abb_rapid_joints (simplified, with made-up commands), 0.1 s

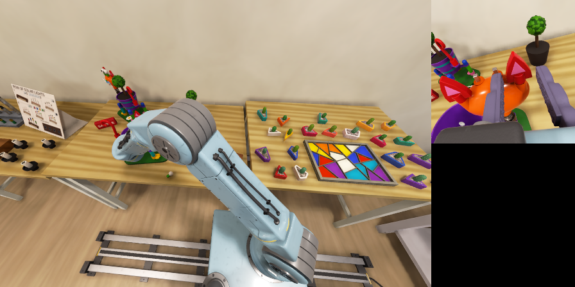R joints -63 42 6 92 -130 83 114, 473 521 281, 99 4 -12, 3 -100 -6, 36. Torso joints 513. Base. Camera 16 192 695, 63 6 -78, 10 -100 0
MoveAbsJ [-62.7,42.0,6.0,92.3,-129.6,83.2,113.9], v10, fine, tool0;
g_MoveTo 36.1;
Set_torso [512.9];
Set_base [0.0,0.0,0.0];

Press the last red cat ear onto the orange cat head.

MoveAbsJ [-62.9,38.8,7.5,95.8,-129.3,80.6,112.4], v150, fine, tool0;
